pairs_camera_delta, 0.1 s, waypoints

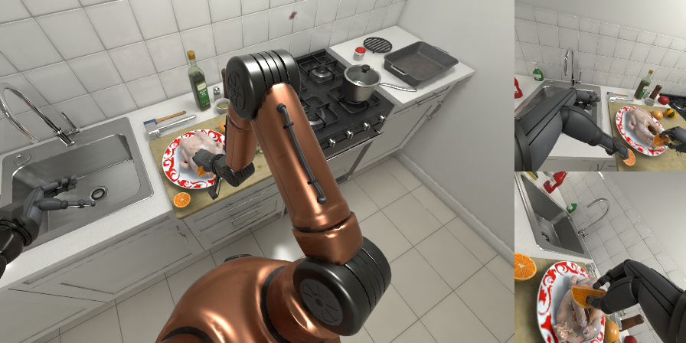R -190 -17 794, -26 23 94, -77 -63 -6, 7, tips 12 24 104, 14 49 105, 5 38 53, -8 36 47. L -403 45 529, 59 -21 78, 74 52 -42, 81, tips 13 10 103, 18 -89 104, 3 -89 105, -11 -90 102. Camera 827, 0 -55 -84

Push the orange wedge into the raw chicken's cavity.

R: position x=-2 y=-25 z=+17 rotation rx=+12.2 ry=+5.6 rz=-10.4 grip=-7 thumb thumb_x=+1 thumb_y=+10 thumb_z=-3 index index_x=+1 index_y=-10 index_z=-3 middle middle_x=+0 middle_y=+0 middle_z=+0 ring ring_x=+0 ring_y=+0 ring_z=+0 | L: position x=+0 y=+0 z=-1
